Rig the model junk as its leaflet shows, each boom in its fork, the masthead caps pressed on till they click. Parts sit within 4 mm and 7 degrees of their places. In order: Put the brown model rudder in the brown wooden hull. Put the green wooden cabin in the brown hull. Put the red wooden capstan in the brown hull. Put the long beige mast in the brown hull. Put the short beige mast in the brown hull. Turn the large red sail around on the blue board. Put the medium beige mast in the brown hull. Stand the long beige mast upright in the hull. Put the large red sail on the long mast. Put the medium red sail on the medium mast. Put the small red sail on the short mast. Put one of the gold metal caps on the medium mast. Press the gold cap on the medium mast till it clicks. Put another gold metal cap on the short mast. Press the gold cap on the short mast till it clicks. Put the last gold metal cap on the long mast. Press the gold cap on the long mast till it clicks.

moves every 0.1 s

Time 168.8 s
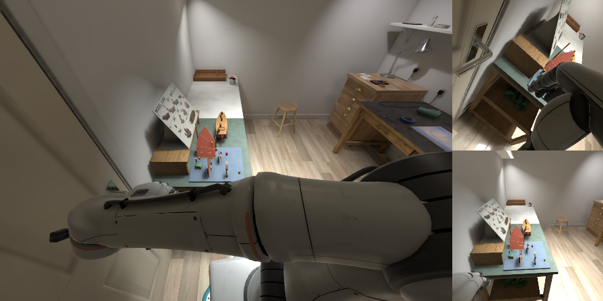C542 R440634316501600500487500599136t521485675i530648677m506649678r482650673l460647646e544532266 E492543

R501499500
B500499501
B501496503
B503492506
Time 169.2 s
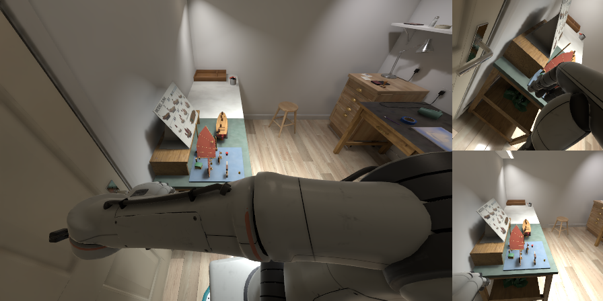C542 R440634316501600500487500599136t521485675i530648677m506649678r482650673l460647646e545532266 E492543

B504488509
B505484512
B507480515
B508477518
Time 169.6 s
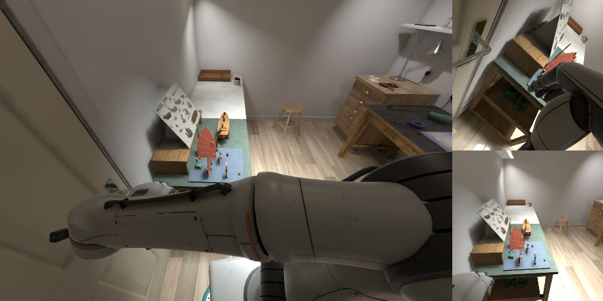C543 R437633312501600500485500599136t521485675i530648677m506649678r482650673l460647646e541531264 E492543

B509474521
R501500500 B511469524
B512466526
B513463529
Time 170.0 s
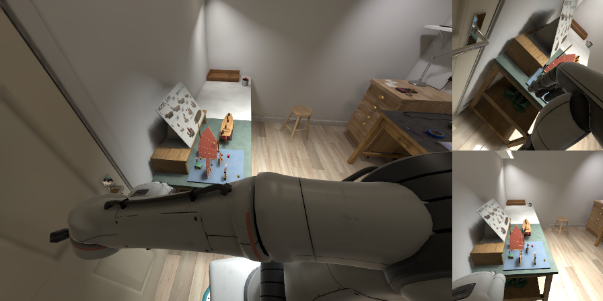C543 R441635313501600500486500599136t521485675i530648677m506649678r482650673l460647646e544533264 E492543

B514460531
B516456534
B517453536
B518450538
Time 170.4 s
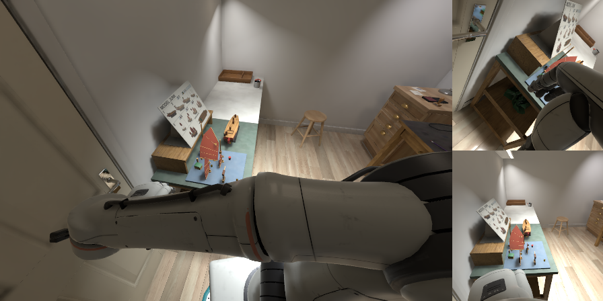C543 R442635313501600500486500599136t521485675i530648677m506649678r482650673l460647646e544533263 E492543

B519448541
B521445543
B522443545
B522442546
